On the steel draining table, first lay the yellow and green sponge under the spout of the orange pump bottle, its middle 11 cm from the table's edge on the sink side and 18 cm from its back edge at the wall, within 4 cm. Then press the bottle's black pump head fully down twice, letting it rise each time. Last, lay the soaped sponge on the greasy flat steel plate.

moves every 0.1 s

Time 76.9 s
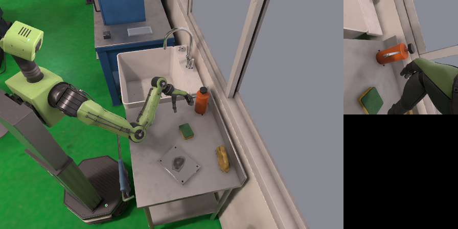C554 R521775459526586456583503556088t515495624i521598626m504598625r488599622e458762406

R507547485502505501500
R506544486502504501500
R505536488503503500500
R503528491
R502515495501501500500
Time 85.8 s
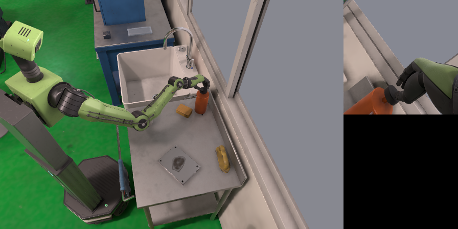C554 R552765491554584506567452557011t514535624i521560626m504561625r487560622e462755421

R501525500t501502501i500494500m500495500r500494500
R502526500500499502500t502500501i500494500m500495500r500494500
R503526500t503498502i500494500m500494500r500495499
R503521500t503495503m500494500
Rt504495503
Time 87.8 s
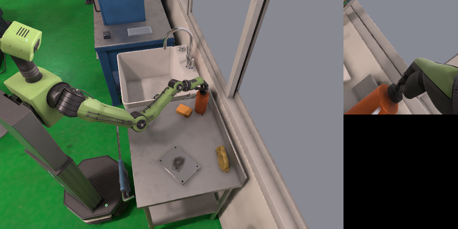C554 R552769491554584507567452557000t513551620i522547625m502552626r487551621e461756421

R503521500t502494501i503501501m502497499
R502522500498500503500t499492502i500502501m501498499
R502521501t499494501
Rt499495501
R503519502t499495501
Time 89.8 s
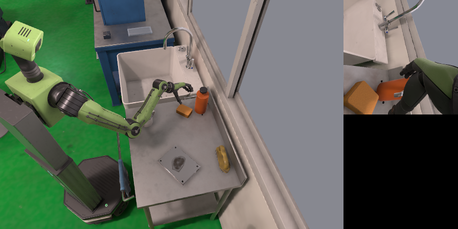C554 R524784488552584481551487585089t514495624i522599626m504599625r487599622e451767417

R486540503494494503500
R490534502496495502500i499500499
R494527501498497502500
R497515501
hold
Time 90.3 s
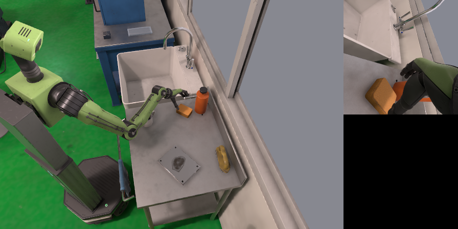C554 R520797488550584480547493588088t515496625i521598625m504599625r487599622e445771417

hold
R500500500
R500501500
R499508500499499501500
R497517501
R496524500500499502500
R497527499500499502500t500503500i500496500m500496500r500497500
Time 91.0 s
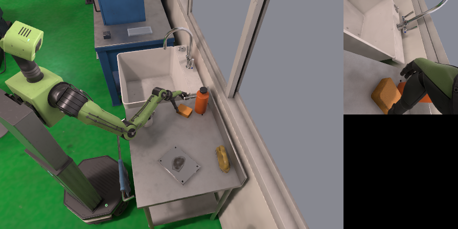C554 R519803488549585480546495589088t515496625i521598625m504599625r487599622e444772417

R500526498500500502500t500502501i500497501m500499500r500496500
R504522497t500505501i500496501m500498500r500494500
R507515495t500502499i500496500m500495500
R508509495500500499500t500500499i500497500m500495500
R506504497t500499499i500498499
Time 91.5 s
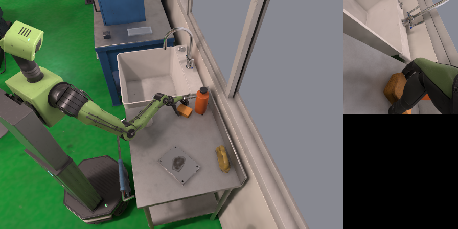C554 R521813486548585480546495589077t515500625i521592626m504593625r487593622e443773417

R502501499t500502500
Ri500499500
Rt500501500i500497500m500497500r500498500
Rt500508500i500488500m500488500r500489500
Rt500510500m500488500
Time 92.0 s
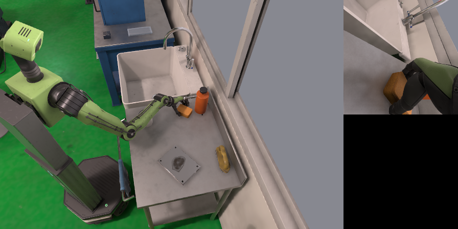C554 R522814486548585480546495589065t515504625i521584625m504585626r487586622e443773417

Ri500490500m500489500r500489500
Rt500509500r500495500
Rt500509500r500496500
Rt500502500i500498500m500498500r500494500
Rt501505499i500495499m500496499r500493500
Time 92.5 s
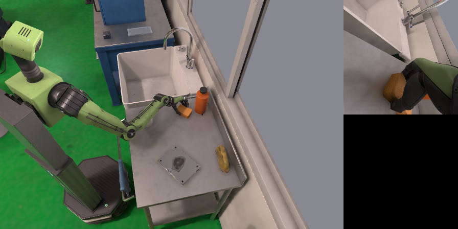C554 R522814486548585480546495589055t515509625i521579626m504579626r487577622e443773417

R499499500t500505499
R493496501502501501500
R487493501503501501500t500507500i500495500m500496500r500497499
R482490498503501501500t500507500i500495500r500497499
R482488493502502501500t500508500i500495500
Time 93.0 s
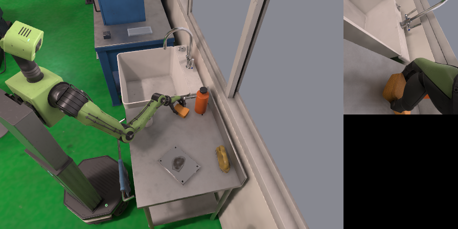C554 R516810486547587482547493588050t515511624i521575625m504575625r487572622e442774414

R485488488502503501500i500495500m500496500r500497500
R488490485501503501500t500508499m500496499r501496500
R493494489t500508499i500495499
Ri500495499m500496499r500496500
Rt500506500
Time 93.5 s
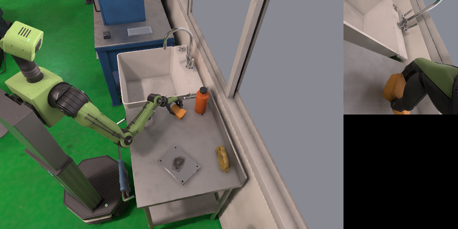C554 R512807481545587482550492586045t516513624i521573625m504573625r487569622e440775407

Rt499505500i500497500m500498500
R500500499500500500500t499503500i500498500
R500500488500503500500
R500500475501506500500
R498499463501508500500t500504500i500498500
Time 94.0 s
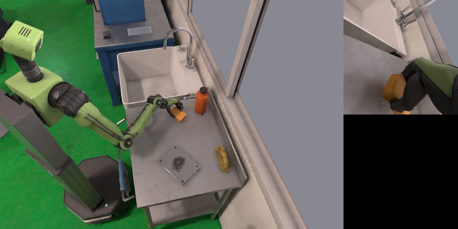C554 R512807474544588480555491583048t516511624i521573625m503573625r487568622e441775403

R497497456501510500500
R496495451501511500500
R496493449501512500500
R495493448500512500500
R495493449500512500500t499504500
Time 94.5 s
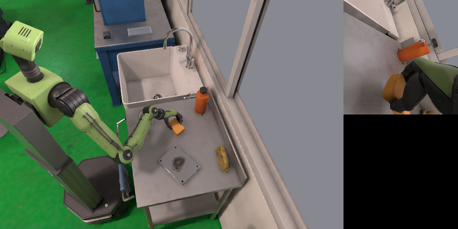C554 R510804448540588473570490570049t516510624i521574626m503573625r487568622e445766378

R495494452500512499500
R496495453500511499500
R498497455500511499500t499506500
R499498457499510499500t500508500i500496500
R501500458498510499500m501498500
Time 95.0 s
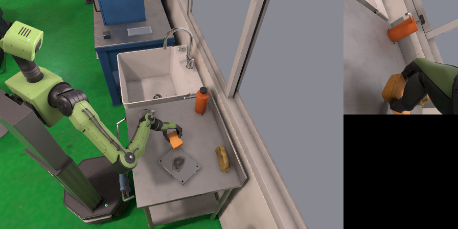C554 R509802424536587465582488556048t516510625i521574626m503573625r487568622e453744358

R503502459498509498500i500496499
R504504461498507499500t499506499i500497499
R505505465497506499500
R505506471498505499500t499505500i500498500
R504505477498504500500
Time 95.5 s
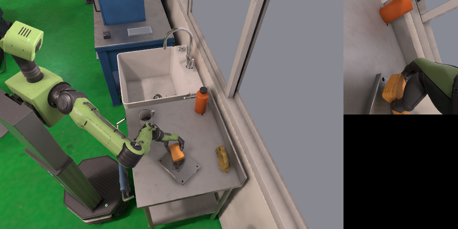C554 R512804406534584459587488547048t515510624i521573626m504573626r487568622e463721356

R502503487t500504500
hold
hold
R500500500
R500500499500501500500i500498499
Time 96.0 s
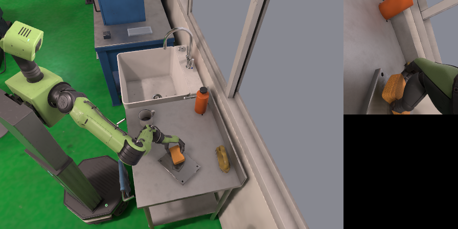C554 R512805404534584458588488546049t516509624i521573626m504573626r487568622e465717357

R502502493
R505504486499502500500
R507506481498502500500t499506500
R507507480t500508500i500496500
R506506483499501501500t500509500m500497499
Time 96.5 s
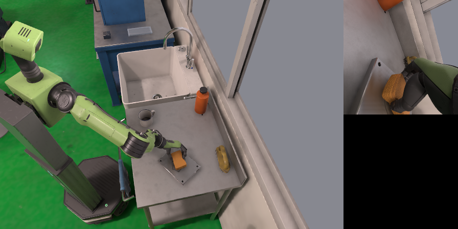C554 R515807396533583455589489544048t516510624i521573625m504573626r487568622e469711361

R504504488499501500500m500498499e503495503
R501503493t499504500i500501500m500503500r500504500
R500501497t499497500i500511500m500512500r500514501
R500500500500500500500t499492500i500517500m500517500r501517500e497503496
Rt500492499i500515499m500515499r501516500e495506493
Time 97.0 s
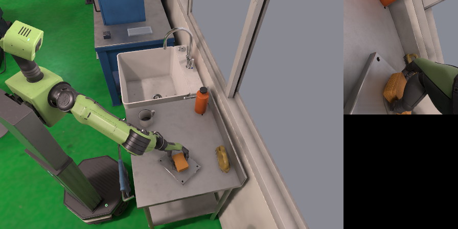C554 R516808393532583454590489543065t515506625i521586626m504586626r487583623e470709363

Rt500493499i500510499m500510499r500512499
Rt500497500i500503500m500503500r500507499
hold
Rt500501500
Rt500501500
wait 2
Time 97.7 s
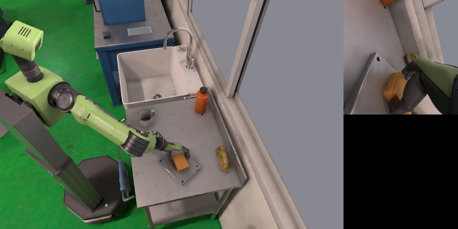C554 R516808393532583454590489543074t515502624i521592626m504592625r488592622e469710362

R497494503499501498500t500496500i500504500m500504500r500504500
R495487507498502495500t500491500i500509500m500509500r500509500
R493478513498504493500
R492472517500506491500
R490467520502506490500
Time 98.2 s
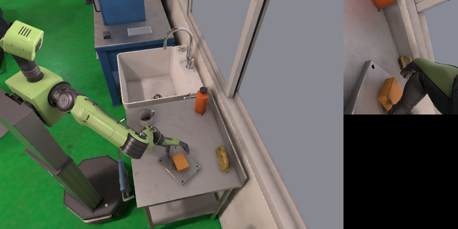C554 R514800398537579451591482538092t515493624i521601626m504600625r488601622e468712361

R490465521503505490500
R492469519501503492500
R494475514500502494500
R497485507
hold
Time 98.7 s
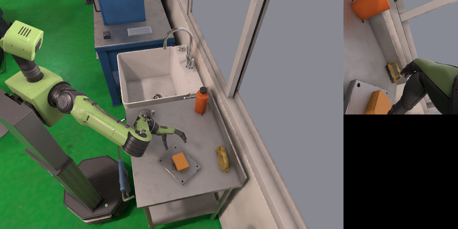C554 R510786406544576451589469533092t515493624i521601626m504600625r488601622e469711362

hold
hold
hold
hold
hold
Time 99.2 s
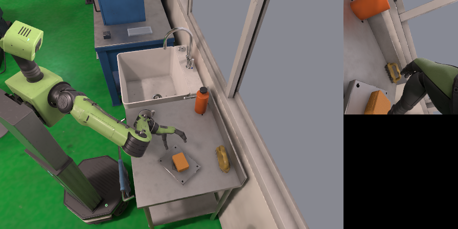C554 R510786406544575451589469533092t515493624i521601626m504600625r488601622e469711362

hold
hold
hold
hold
hold
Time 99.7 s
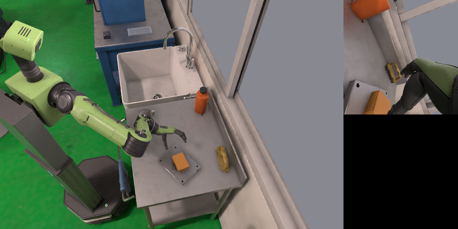C554 R510786406544575451589470533092t515493624i521601626m504600625r488601622e469711362

done
